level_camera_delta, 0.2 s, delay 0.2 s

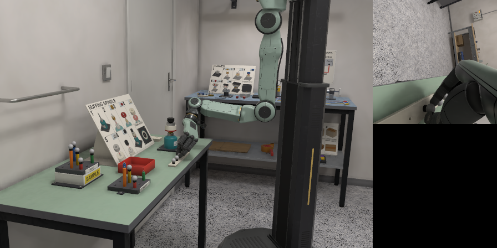R -21 492 1675, -54 82 -19, 33 0 -94, 4, tips 19 39 148, 21 72 150, 8 52 83, -13 49 74. Base. Camera 523, 0 21 98, 100 -2 0

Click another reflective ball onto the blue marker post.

R500498500500500500496t501506499i501494499m500501497r500502496 B500500500
